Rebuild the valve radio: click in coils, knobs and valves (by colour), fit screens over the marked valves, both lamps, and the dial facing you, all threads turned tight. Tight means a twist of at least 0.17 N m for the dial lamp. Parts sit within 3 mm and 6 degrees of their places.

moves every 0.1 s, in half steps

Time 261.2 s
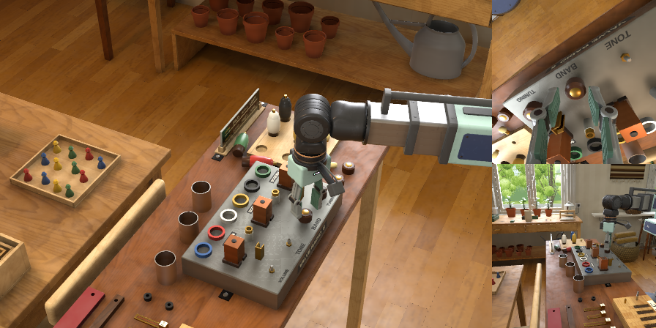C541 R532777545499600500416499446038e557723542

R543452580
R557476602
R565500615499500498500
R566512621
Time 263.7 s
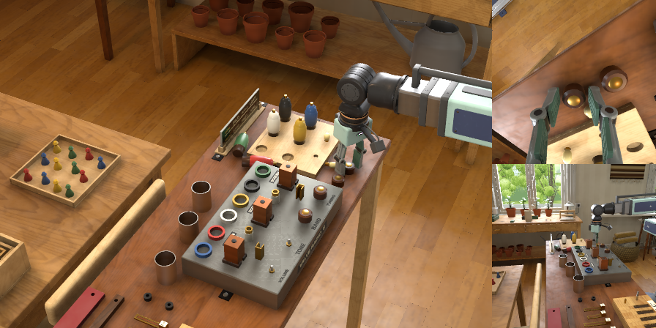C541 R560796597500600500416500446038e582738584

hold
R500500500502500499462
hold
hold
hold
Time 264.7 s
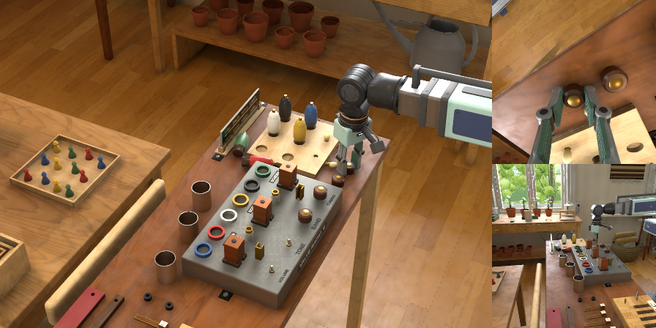C541 R560796597500600501416500446028e582738584

R497460497
R493430489
R487412475
R474404451
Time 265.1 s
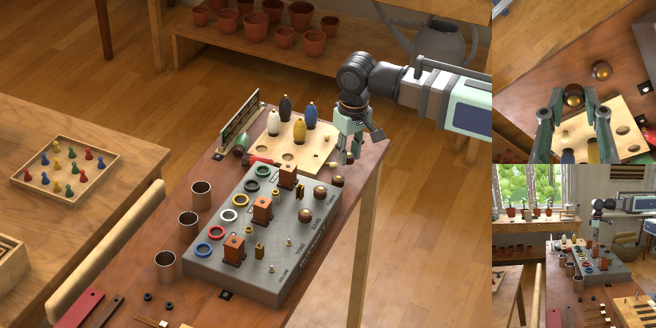C541 R559785595500600501416500446028e581730583

R461412426
R451434404
R442456387
R438478380
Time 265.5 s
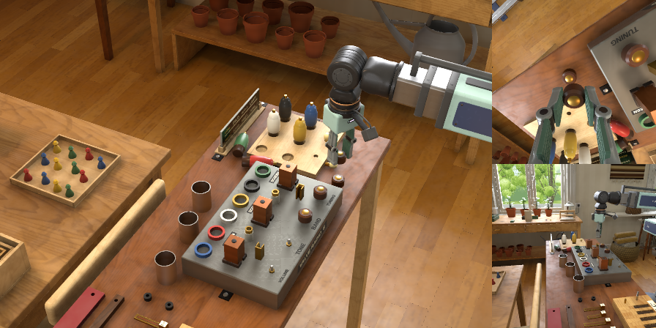C541 R552775582500600501416501446028e575721572

R435488377498500501500
R435496377
R435496377
R435498377
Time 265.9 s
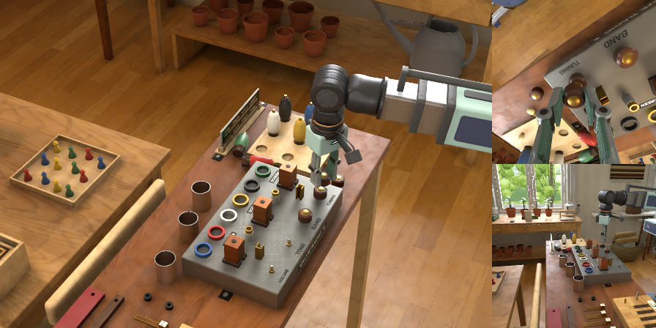C541 R540774560500600501416501446028e566719556

R434498375
R435498377
R435500377
R439504384
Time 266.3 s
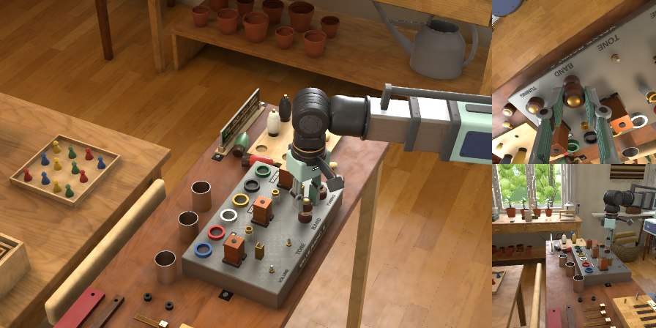C541 R530773539500600501416501446028e556719540

R444510395
R457518419
R470522442
R483518467
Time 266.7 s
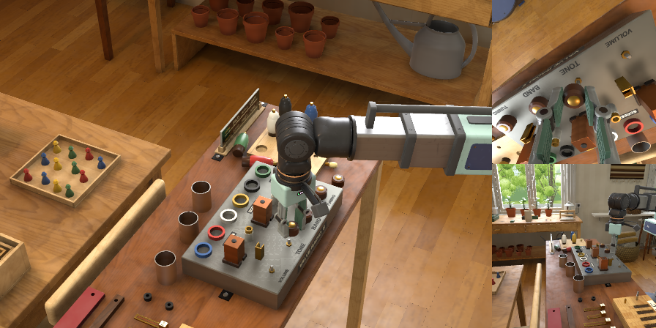C541 R523776526500600501416500446028e548721528

hold
hold
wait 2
R501506502
R501512502
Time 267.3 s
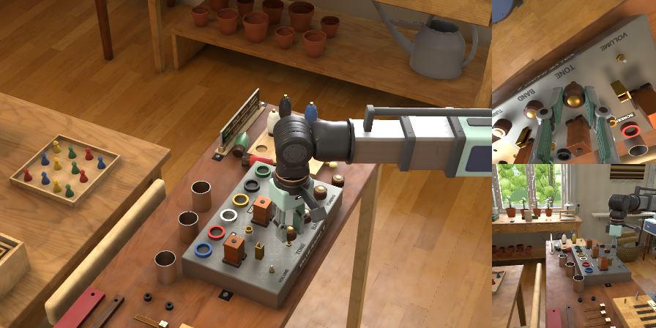C541 R522777525500600500416500446028e547722526

R501516502
R501516502
R501516502
R500518500
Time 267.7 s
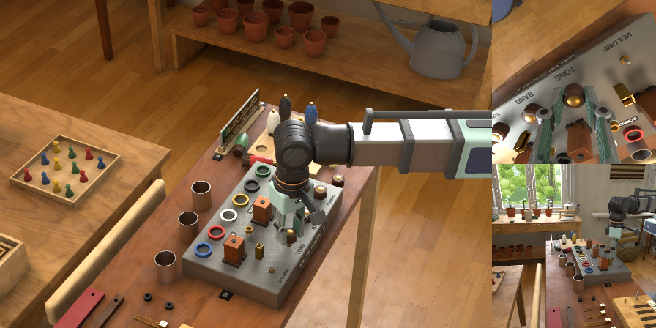C541 R522780526500600500416500446028e547724527

R500518500
R500518500
R500520500
R500522500
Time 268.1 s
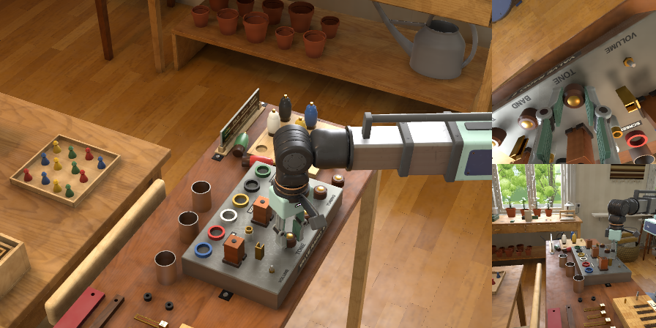C541 R522783526500600500416500446028e547726527

R500522500
R500526500500500500500
hold
R500526500
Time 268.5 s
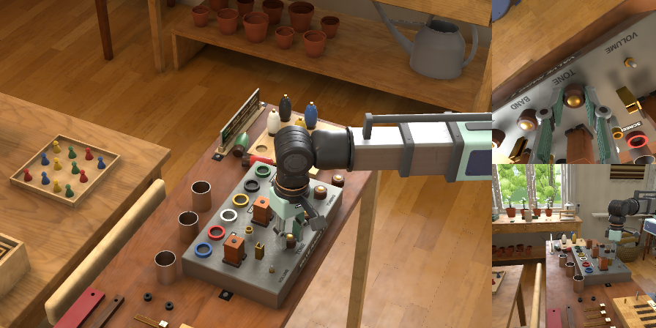C541 R522783526499600500416499446028e547727527

hold
hold
R500514500
R500504500499500498510
R502502499
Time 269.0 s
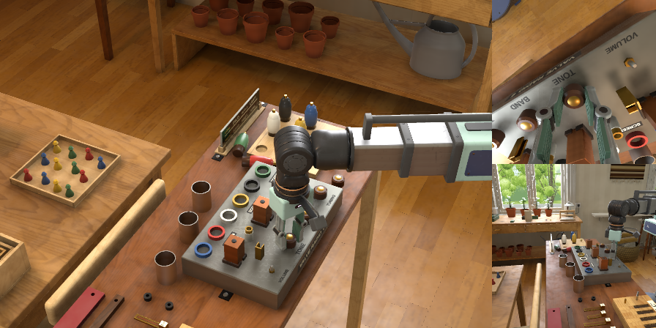C541 R522783526499600500416500446033e548727527

hold
R502496499
R500492500
R498480501
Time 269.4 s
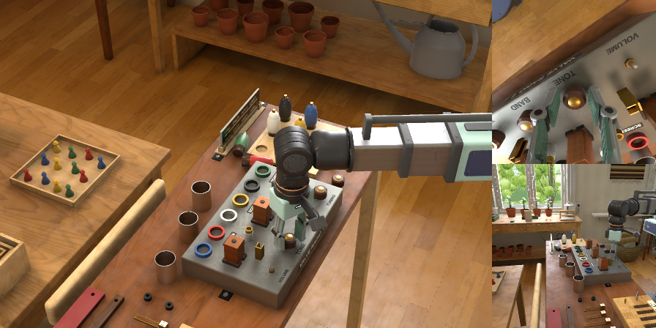C541 R522783526500600500416500446038e548727527

R501462502
R509440518
R519430538
R536440569
